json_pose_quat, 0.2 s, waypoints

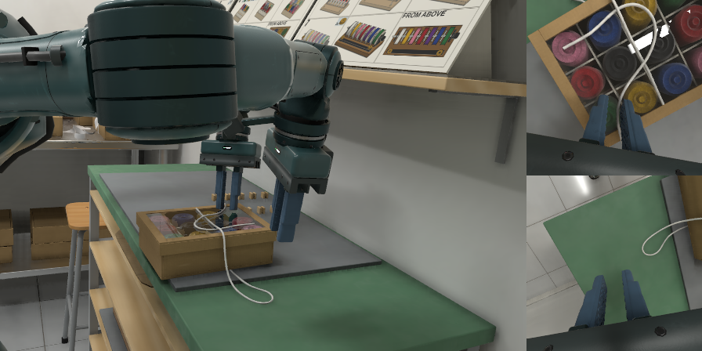R 425 -275 159, 1 15 -99, 16 98 15, 20. L 481 37 95, -11 -24 -96, -74 67 -8, 17. Base. Camera 106 -809 369, 46 86 -22, 89 -45 9
{"right": {"position": [0.425, -0.275, 0.159], "rotation": [0.003, -0.080, -0.994, -0.076], "gripper": 0.020}, "left": {"position": [0.481, 0.037, 0.095], "rotation": [0.100, 0.400, -0.907, 0.087], "gripper": 0.017}, "base": [0.000, 0.000, 0.000]}

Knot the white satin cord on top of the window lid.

{"right": {"position": [0.428, -0.263, 0.157], "rotation": [-0.004, -0.079, -0.994, -0.071]}, "left": {"position": [0.481, 0.037, 0.108]}}
